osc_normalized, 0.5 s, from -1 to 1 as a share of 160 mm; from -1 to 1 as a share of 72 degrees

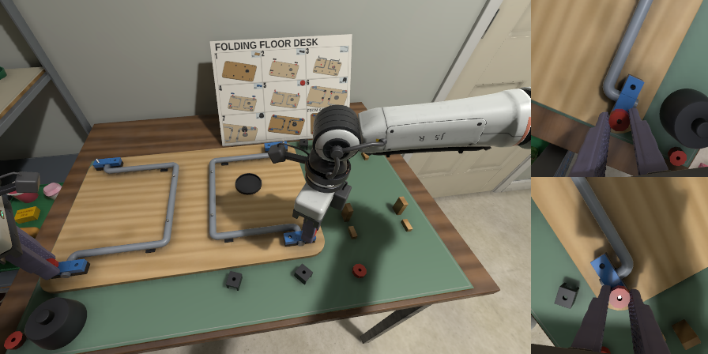R 408 -147 62, 0 0 -100, 78 -63 0, 25. L 407 379 61, 0 0 -100, -84 -54 0, 25. Base. Camera 148 -11 538, 66 -10 -74, -14 -99 0

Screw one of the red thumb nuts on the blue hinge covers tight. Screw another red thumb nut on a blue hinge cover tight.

[0.000, 0.000, 0.000, 0.000, 0.000, -0.780, 0.70, -0.003, 0.002, -0.001, 0.002, -0.001, -0.778, 0.71, 0.000, 0.000, 0.000]
